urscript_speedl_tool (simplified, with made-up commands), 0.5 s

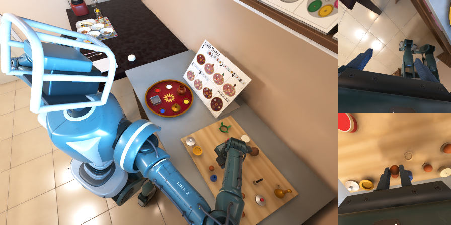R 244 779 234, 1 100 0, 45 0 -90, 25. L -464 610 668, 0 100 0, 85 0 -52, 110. Base. Camera 848, -1 82 57, 100 1 0

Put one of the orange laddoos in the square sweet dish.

right: speedl(in_tool([-0.054, -0.234, -0.014, 0.00, -0.01, 0.00]), a=5)
right: rq_move(202)
left: speedl(in_tool([0.000, 0.000, 0.000, 0.00, 0.00, 0.00]), a=5)
left: rq_move(0)
set_base([0.000, 0.000, 0.000])
